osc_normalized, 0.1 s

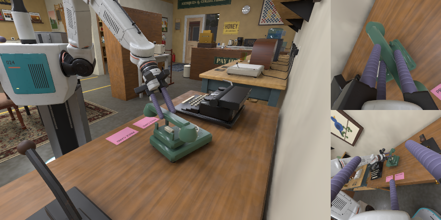R 452 120 449, 40 90 -20, 91 -41 -1, 116. L 529 616 168, 58 31 -76, 8 -94 -33, 39. Camera 1025 517 405, -90 16 -41, 17 99 1

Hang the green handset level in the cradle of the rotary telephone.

[0.005, -0.001, -0.001, 0.000, 0.000, 0.000, -1.00, -0.005, 0.016, -0.029, 0.000, 0.000, 0.000, 0.50]
